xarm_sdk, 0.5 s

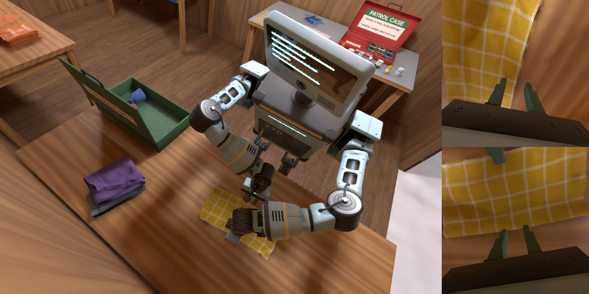R 402 34 56, 11 2 -99, 15 -99 0, 33. L 559 55 42, -6 0 -100, 99 11 -5, 37. Base. Camera 822 49 941, -53 -26 -81, -57 81 11
right.set_servo_cartesian([401.6, 34.2, 56.1, 179.9, -6.5, 8.7])
right.set_gripper_position(254)
left.set_servo_cartesian([559.3, 54.9, 41.5, -176.9, -0.3, 96.1])
left.set_gripper_position(287)
base.move(0.0, 0.0, 0.0)

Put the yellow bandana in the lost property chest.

right.set_servo_cartesian([401.7, 40.4, 48.9, 180.3, -6.6, 6.8])
left.set_servo_cartesian([559.1, 54.5, 37.5, -176.9, -0.2, 96.1])
